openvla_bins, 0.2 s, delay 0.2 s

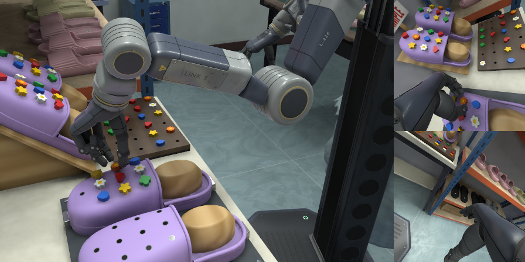R 196 -195 1333, -1 86 51, -100 4 -9, 96, tips 15 -12 123, 21 106 124, 4 106 125, -13 107 122, -28 104 102. L -153 50 742, 18 89 41, 84 8 -54, 24, tips 15 -27 124, 23 -66 125, 6 -66 125, -10 -40 63, -21 -39 57. Base. Camera 523, 1 -86 -51

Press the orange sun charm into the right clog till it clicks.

128 128 128 128 128 128 255 128 128 128 128 128 128 128 128 128 128 128 128 128 128 128 122 131 134 131 127 130 81 128 128 128 128 128 128 128 128 128 128 128 129 128 128 128 128 128 128
